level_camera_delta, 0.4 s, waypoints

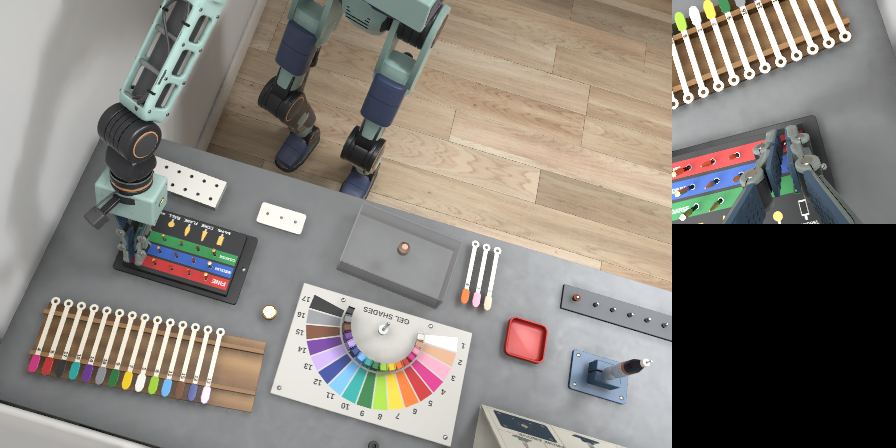R -229 1096 368, -10 94 -33, -96 -1 27, 7. Base. Camera 1161, 11 92 37, 99 -11 0

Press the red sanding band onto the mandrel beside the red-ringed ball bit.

R500514500501500500493 B500500500
